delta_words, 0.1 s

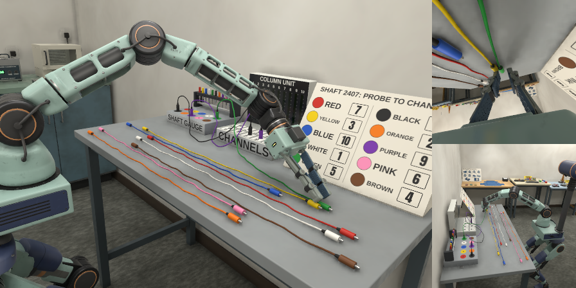R 266 366 722, 46 63 -62, 80 0 60, 23. Base. Camera 402, 1 33 95, 100 -3 0

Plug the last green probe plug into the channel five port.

R right 3 down 11 near 2 tipaway 0 open 1 B500500500
